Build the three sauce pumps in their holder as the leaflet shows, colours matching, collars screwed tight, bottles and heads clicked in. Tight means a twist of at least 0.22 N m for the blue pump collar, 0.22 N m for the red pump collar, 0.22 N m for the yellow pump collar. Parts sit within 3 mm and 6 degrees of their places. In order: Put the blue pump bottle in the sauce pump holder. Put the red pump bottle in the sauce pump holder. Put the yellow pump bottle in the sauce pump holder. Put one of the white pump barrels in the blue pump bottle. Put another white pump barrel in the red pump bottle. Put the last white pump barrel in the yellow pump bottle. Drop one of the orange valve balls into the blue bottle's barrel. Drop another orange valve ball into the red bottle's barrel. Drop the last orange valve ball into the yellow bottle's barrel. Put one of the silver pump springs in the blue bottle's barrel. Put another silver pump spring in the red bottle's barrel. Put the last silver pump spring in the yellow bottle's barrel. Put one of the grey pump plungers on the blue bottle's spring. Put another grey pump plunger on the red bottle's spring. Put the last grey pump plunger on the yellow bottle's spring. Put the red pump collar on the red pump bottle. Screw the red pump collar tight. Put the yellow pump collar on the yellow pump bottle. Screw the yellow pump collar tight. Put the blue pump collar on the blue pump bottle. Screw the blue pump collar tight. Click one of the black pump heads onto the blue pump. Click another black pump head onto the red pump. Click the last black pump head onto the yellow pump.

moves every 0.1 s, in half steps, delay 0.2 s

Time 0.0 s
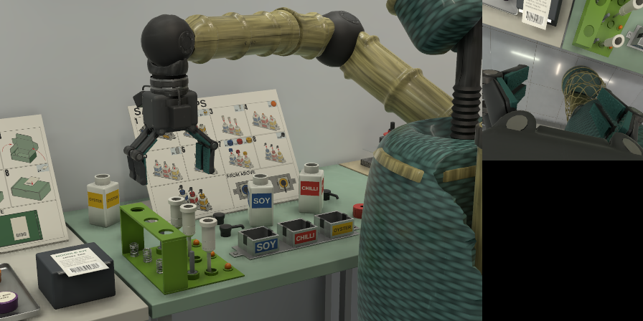C516 R470597576500600500587500550112e548550666

hold
R500496500
R500488500e500488500
R500478500e500476500
R501468498e500466500
R501458498e500460500
R500448500e501454498
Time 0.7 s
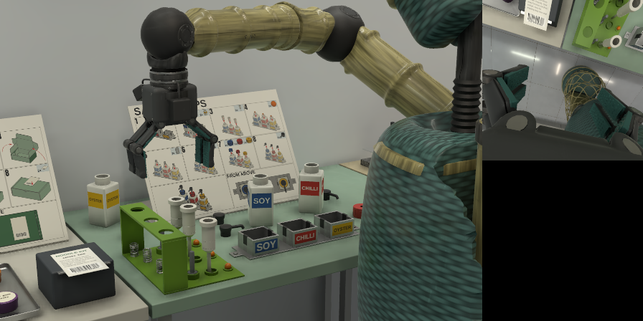C516 R470593576500600500587500550112e549547666

R500450500e501454498
R500454500e500456500
R500458500e500458500
R500458500e500460500
R500462500e500462500
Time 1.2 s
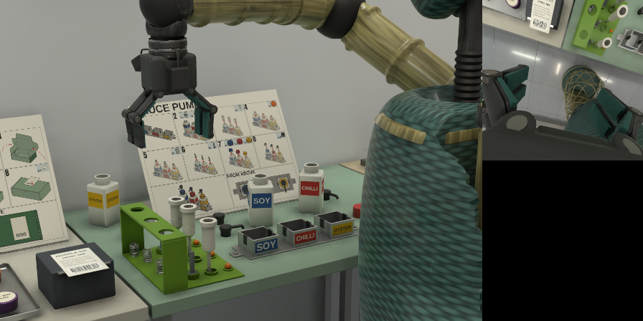C516 R470580576500600500587500550112e549535665

R500464500e500462500
R500462500e500462500
R500462500e500462500
R501460498e500462500
R501462498e500462500
